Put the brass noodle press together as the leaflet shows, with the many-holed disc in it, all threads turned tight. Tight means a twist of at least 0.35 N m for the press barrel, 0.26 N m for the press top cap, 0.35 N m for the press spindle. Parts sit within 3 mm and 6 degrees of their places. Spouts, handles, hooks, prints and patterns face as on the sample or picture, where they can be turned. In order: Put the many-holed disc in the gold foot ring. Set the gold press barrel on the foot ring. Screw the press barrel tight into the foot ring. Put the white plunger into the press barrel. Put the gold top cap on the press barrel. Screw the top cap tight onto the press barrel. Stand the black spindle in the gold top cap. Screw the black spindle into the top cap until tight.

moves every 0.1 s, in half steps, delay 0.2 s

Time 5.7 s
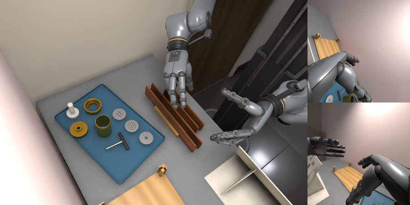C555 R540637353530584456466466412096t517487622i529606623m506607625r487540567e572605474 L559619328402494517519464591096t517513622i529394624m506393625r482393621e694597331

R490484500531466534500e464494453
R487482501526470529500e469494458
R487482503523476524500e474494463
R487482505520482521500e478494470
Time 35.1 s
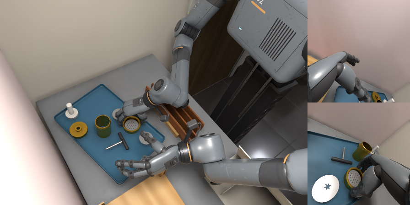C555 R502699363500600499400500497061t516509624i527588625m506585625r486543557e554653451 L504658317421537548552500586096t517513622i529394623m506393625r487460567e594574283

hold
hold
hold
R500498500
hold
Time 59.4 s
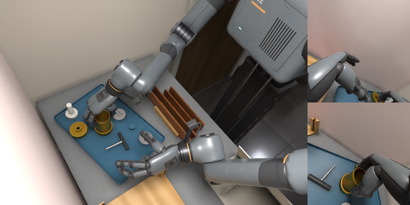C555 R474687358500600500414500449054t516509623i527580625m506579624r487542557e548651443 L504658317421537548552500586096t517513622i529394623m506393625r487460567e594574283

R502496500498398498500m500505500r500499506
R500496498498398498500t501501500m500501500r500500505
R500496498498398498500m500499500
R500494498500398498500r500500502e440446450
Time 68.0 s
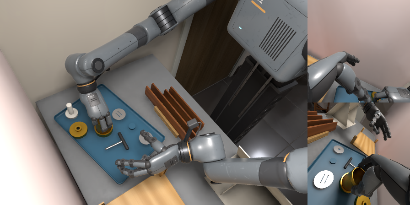C555 R474686357499600501533501406048t515514623i527579624m506577624r487540560e529638440 L504658317421537548552500586096t517513622i529394623m506393625r487460567e594574283

R502510502498596500500
R502510500500596500500
R500510500502596500500t504527495r500501499
R500510500500596500500
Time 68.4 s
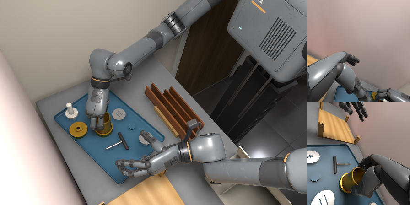C555 R474686357500600500470500404048t516514623i527579624m506577624r487541558e539646445 L504658317421537548552500586096t517513622i529394623m506393625r487460567e594574283

R500510500500586502500
R500510500502568502500
R498510498502544500500
R498510498500520500500
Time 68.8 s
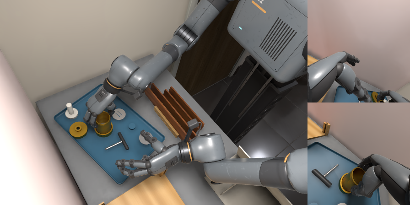C555 R474687358500600500413500450048t516514623i526579624m506577624r487542557e554653436 L504658317421537548552500586096t517513622i529394623m506393625r487460567e594574283

hold
hold
Rt503527495i499488498m500490497r500501499 L498502500
Rt501513499i500494500m500495499 L494510506
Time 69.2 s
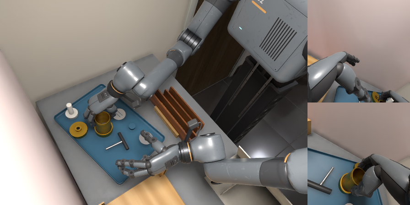C555 R474687358500600500407500462048t516513623i526578624m506576624r487542557e555653434 L504658317421537548552500586096t517513622i529394623m506393625r487460567e594574283

R498508500502498498500t500499500i500500501m500500501r500499500e488498510 L489518514500502500500e496524500
Ri500501500m500501500r500499501e483498515 L485528521500504500500e498540498
R498508500500496500500t500499500i500501500m500501500e485498517 L483536525500504500500e496550500
R500506500500484500500t500499500i500502500m500502500e479494529 L483538529500504500500e494552504
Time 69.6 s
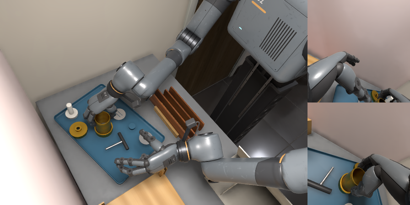C555 R474687358500600501408500462051t516511623i527579625m506577624r487542556e554653434 L503661319421537549552500585096t517513622i529394623m506393625r487460567e594576283

R502500500500468500500t500498500i500503500m500503500 L485538533500504500500e494550506
R502500500500440498500t501492500i501509500m500510500r500499504 L485538533500504500500e496554508
R502500498498414498500t501494500i501507500r500498506 L485538531500504500500
R500498498498400498500t501497500r500498506 L485538529500504500500
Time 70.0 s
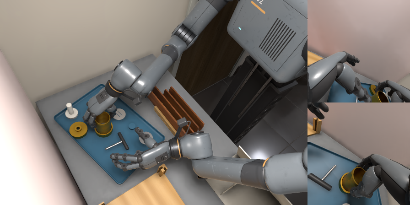C555 R475688357500600501416501445056t516509623i527582625m506580624r487542557e550652440 L499669326423537551555500583096t517513622i529394623m506393625r487460567e592588284

R500498498498398498500r500500505 L483538531500506500500
R500496498498398498500t500501500r500500504 L483540531
R502494498498398498500 L485538529500504500500
R502494498498400498500 L485538529500504500500
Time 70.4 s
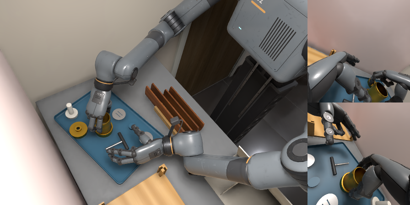C555 R475688357500600501475501403067t517504624i527588625m506588624r487540565e537644449 L495678333425537554558500581096t517513622i529394623m506393625r487460567e589597288

R502494498500398498500 L485538529500504500500
R502494496500396498500 L485538531500504498500
R500494496500400498500 L485536529500504498500
R502494498500418498500 L489528522
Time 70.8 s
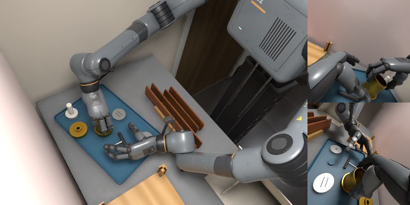C555 R475687356499600501557501418067t517505624i527588625m506588624r487540567e520628436 L491687341427537557561500579096t517513622i529394623m506393625r487460567e583606296

R502494498500438498500 L494516512500502500500
R502496500502466498500 L498506506
R502498500502488500500
hold
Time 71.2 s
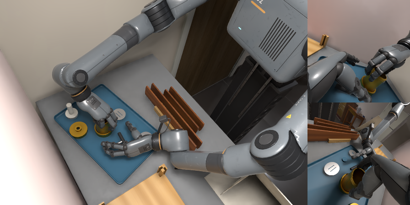C555 R476686356500600500588500453067t517505624i527588625m506588624r487540567e518615417 L490691344428537558563500578096t517513622i529394623m506393625r487460567e582610299

hold
hold
hold
Rt500506500i500496500m500494500
